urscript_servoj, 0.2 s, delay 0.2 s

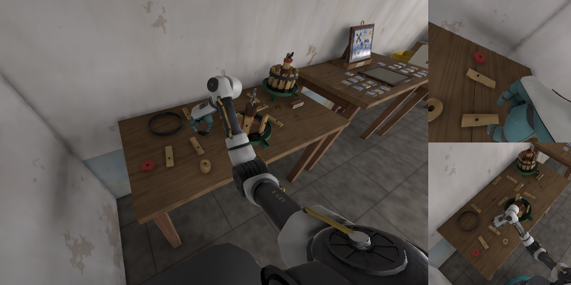R joints 49 14 83 46 -105 -52, 595 -232 156, 6 -2 -100, 43 90 1, 22, tips 15 21 124, 15 73 125, 6 44 74, -10 41 66, -22 39 60. Torso joints 311. Base. Head -26 43. Camera 97 -40 632, 61 -32 -72, -44 -90 3
servoj([0.8486, 0.2362, 1.4519, 0.8037, -1.8404, -0.9008])
rq_move(196)
set_thumb([0.015, 0.021, 0.124])
set_index([0.015, 0.073, 0.125])
set_middle([0.006, 0.044, 0.074])
set_ring([-0.010, 0.041, 0.066])
set_little([-0.022, 0.039, 0.060])
set_torso([0.311])
set_base([0.000, 0.000, 0.0000])
set_head([-0.4527, 0.7512])

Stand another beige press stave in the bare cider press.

servoj([0.9697, -0.0146, 1.0956, 0.6257, -1.7432, -1.0934])
rq_move(197)
set_thumb([0.014, 0.021, 0.124])
set_little([-0.021, 0.040, 0.059])
set_base([0.000, 0.000, -0.0001])
set_head([-0.4516, 0.7516])
